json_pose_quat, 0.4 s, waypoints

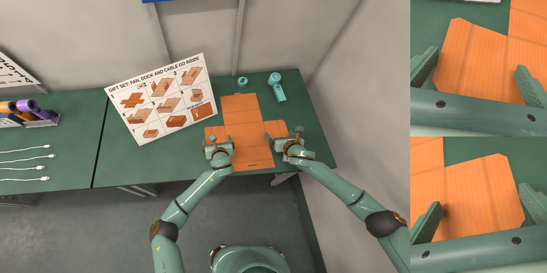R 710 -89 16, 78 10 -62, 11 -99 -2, 105. L 675 200 33, 78 9 -62, 13 -99 3, 105. Base. Camera 330 202 804, 42 6 -90, 2 -100 -6
{"right": {"position": [0.710, -0.089, 0.016], "rotation": [0.033, -0.899, -0.044, -0.434], "gripper": 0.105}, "left": {"position": [0.675, 0.200, 0.033], "rotation": [0.015, -0.896, -0.067, -0.438], "gripper": 0.105}, "base": [0.000, 0.000, 0.000]}

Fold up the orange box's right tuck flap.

{"right": {"position": [0.709, -0.086, 0.015], "rotation": [0.040, -0.900, -0.043, -0.433], "gripper": 0.104}, "left": {"position": [0.677, 0.175, 0.045], "rotation": [0.008, -0.896, -0.065, -0.438], "gripper": 0.103}}
